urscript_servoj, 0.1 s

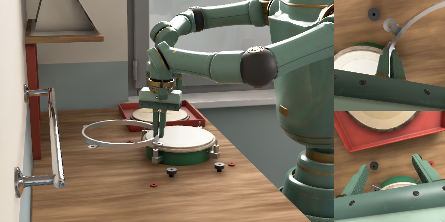R joints 88 46 -87 106 -134 105 116, 489 -215 120, 0 -1 -100, -100 -1 0, 86. L joints 86 22 -83 80 107 -105 -22, 571 105 106, 4 -1 -100, 93 -37 5, 4. Torso joints 255. Base. Camera 859 1525 583, -20 -94 -28, -98 21 0
servoj([1.5387, 0.8105, -1.5144, 1.8570, -2.3340, 1.8345, 2.0294]) # right
rq_move(56) # right
servoj([1.5060, 0.3866, -1.4531, 1.3905, 1.8727, -1.8263, -0.3845]) # left
rq_move(245) # left
set_torso([0.255])
set_base([0.000, 0.000, 0.0000])

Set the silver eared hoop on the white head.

servoj([1.5388, 0.8106, -1.5147, 1.8578, -2.3348, 1.8348, 2.0302]) # right
servoj([1.5051, 0.4236, -1.4935, 1.5871, 1.8781, -1.8322, -0.2199]) # left
rq_move(255) # left
set_base([0.000, 0.000, -0.0004])
